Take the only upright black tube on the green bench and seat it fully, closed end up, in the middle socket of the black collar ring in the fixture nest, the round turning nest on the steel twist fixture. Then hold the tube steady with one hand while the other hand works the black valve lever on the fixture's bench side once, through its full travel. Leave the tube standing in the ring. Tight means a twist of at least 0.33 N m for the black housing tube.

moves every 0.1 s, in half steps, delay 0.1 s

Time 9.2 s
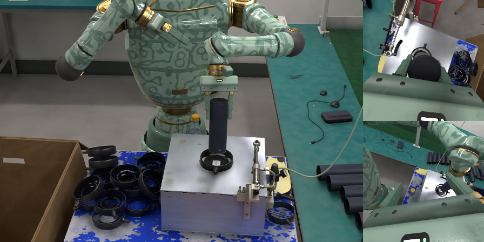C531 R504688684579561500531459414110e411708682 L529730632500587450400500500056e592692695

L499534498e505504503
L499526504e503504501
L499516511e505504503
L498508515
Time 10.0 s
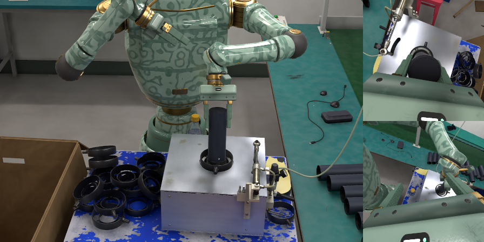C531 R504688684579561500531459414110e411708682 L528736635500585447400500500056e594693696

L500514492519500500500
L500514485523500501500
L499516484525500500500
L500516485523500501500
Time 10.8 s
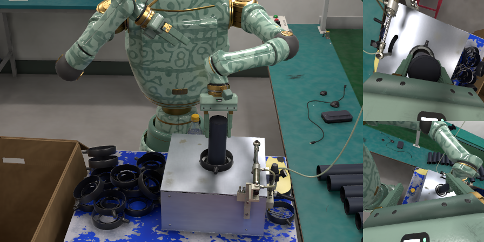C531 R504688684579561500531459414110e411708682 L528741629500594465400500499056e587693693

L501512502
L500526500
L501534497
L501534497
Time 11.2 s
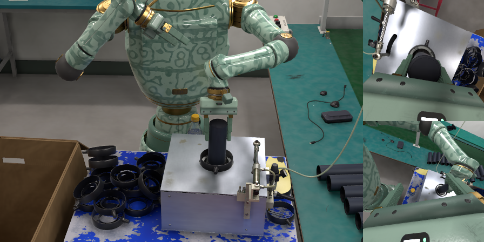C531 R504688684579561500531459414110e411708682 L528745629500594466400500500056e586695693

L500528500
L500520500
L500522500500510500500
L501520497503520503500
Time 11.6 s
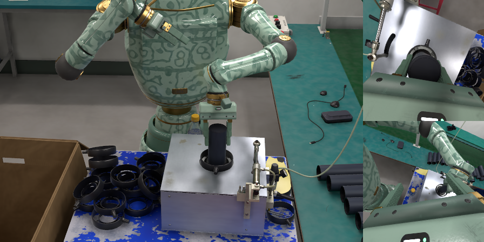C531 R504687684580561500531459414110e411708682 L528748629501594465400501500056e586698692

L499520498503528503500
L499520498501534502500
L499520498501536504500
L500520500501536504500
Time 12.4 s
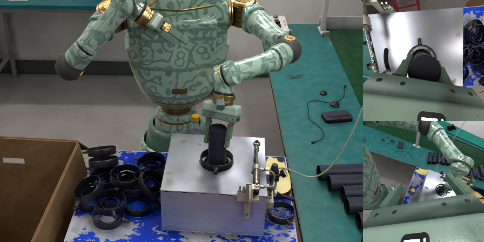C531 R504688684580561500531459414110e410708682 L527748629486594468410501544056e590698694

L501518497501516504500
hold
hold
L503508501501506502500
L501500502500502500540
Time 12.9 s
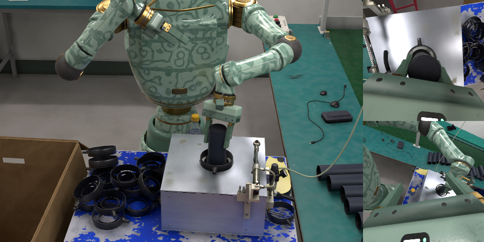C531 R503688684580561500531459414110e411708682 L527748629485594469412501547055e590698694

L501498502500500500540
L501496502498502501535
L499496503
L499498503500502500500
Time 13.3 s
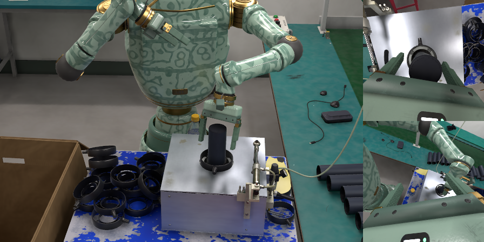C531 R504688684579561500531459414110e411708682 L527748629485594468411502546099e591698694

R500500500
L501496502
L502480508
L507458515
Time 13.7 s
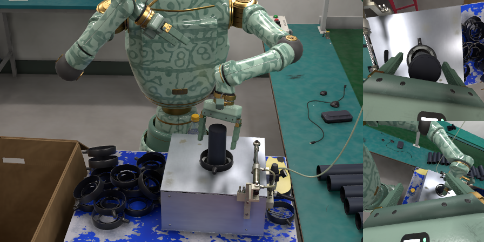C531 R504688684579561500531459414110e411708682 L527748629485594469412502547099e591698694

L509432522
R500500500 L515416527500502500500
R504506492503506503500 L529418525499512498500
R507514481506512506500 L541434518498522494500
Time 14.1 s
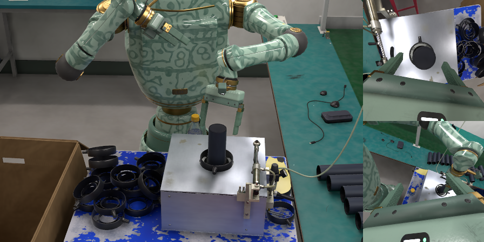C531 R504688684580561500531459414110e411708682 L529735633485594468412502547099e595690696

R511520469509520510500 L550462505495530491500
R514526458512526511500 L551486496495534491500
R517530453514528512500 L553498494495536491500
R516532451515530514500 L552502492494536489500
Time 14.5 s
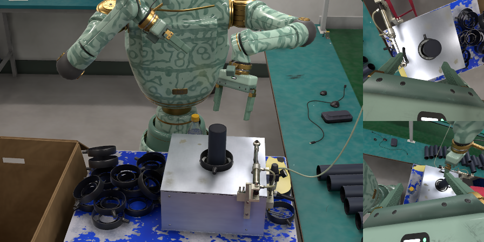C531 R506692677575566493521467408110e412706681 L540726635484594469424508564099e602685701

R516532451513532515500 L553504490493534490500
R516532451513532515500 L553508490493534490495
R517532453515530514500 L553514488494534489500
R517532453515530514500e531492490 L554518485494534489489
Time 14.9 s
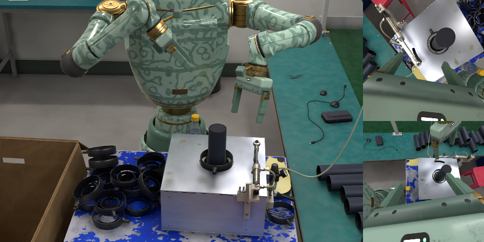C531 R510699666565575485501479402110e416703679 L551727632483593469445517582099e608685705

R515532453514530512500 L555524483493534492500
R515532453514532512500 L555528481493536492481
R515530453513532515500 L554534479494536489500
R515530453513530515500 L554538477494534489491
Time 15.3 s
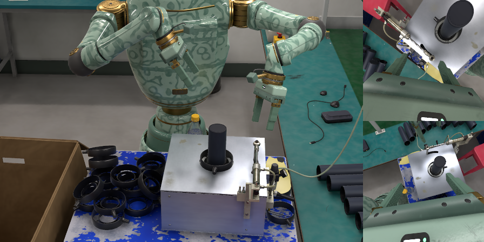C531 R513707655553582480480490403110e423701677 L563732628481594470470523592080e611687707

R515532453515530514500 L555544474493534490500
R515532455515530514500 L557544474493534490492
R516530457514530512500 L553542475494534489500
R513526460512526511500 L550540478494532489496
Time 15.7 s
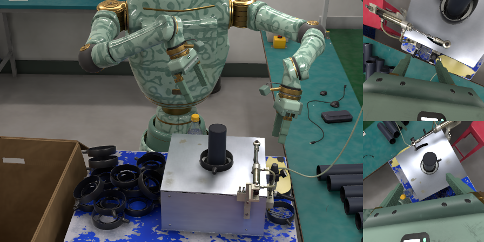C531 R516714645539590480459497409110e432697676 L575741622480594471496529596063e610691707

R509520470509520510500 L539532484493524492500
R507512481506514506500 L526520488496516495500
R504506492501508504500 L513508494
L502502499499502498500
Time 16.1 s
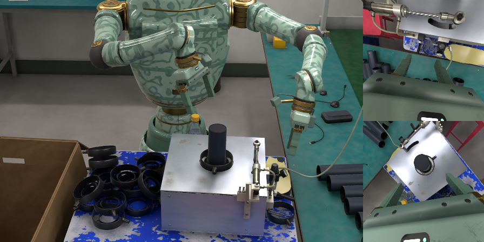C531 R519719637529594481444500417110e441694675 L584748617480594472517531593059e608694705

hold
hold
L501498502
hold
R500496500 L501496502
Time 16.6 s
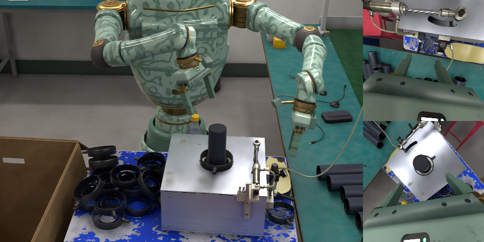C531 R519719637528594480444500417110e441694675 L584749618481594472517532593059e608694705

Re503508497 Le504504501
Re502512493 L498496501e508508500
R501498502e501512491 Le510512499
Re501510489 Le512514498
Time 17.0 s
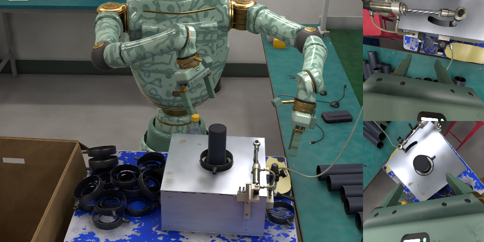C531 R519719637528594480444499417110e441695675 L584748618481594472517532593059e609695705

Re500512487 L499494503e514518498
Re500514485 Le514520498
Re500514485 Le513520496
Re502514485 L498498501e513522496
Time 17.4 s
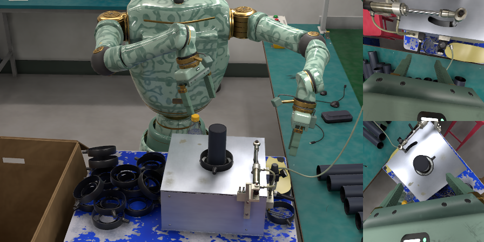C531 R519719637528594480444500417110e442698672 L584748618481594472517532593059e612699704

Re502514487 Le511520496
Re503512489 Le509518495
R499498503e501510491 L500498500e507516496
Re500508494 L500500500e505514496
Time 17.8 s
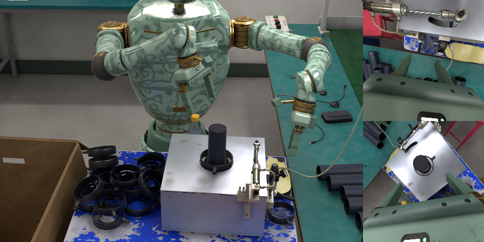C531 R519718637528594480444499417110e442701669 L584748618481594472517532593059e614703703

R500502500502500499500 L498502501
L499500503
R501500502
L498500501501500502500
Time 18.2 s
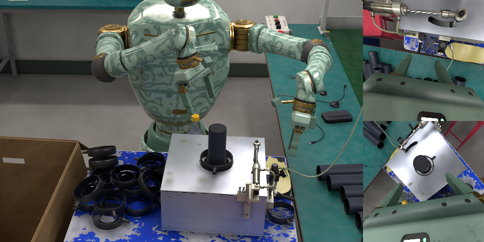C531 R519719637528594481444500417110e442702668 L584748618481594472517532593059e615705703

hold
hold
R506514498 L503512491500500500493
R515530493 L506526479499500498483
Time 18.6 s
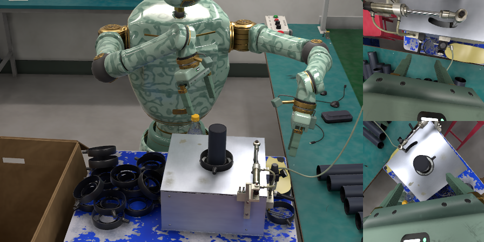C531 R519720637528594481444500417110e443702668 L584749617480594472517531593052e614706702

R526550483 L508548466
R535564478 L508562460
R537574478 L508572464
R538578480e526540502 L506572471
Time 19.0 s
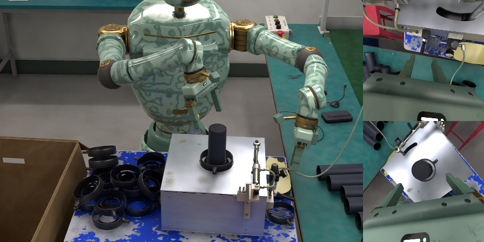C531 R525731633528594481444500417110e447708668 L585760609481594472517531593042e610709698

R532574482497500499500e521536502 L504556480
R525566486 L505538488
R516550491 L503518495
R511536494 L500504500
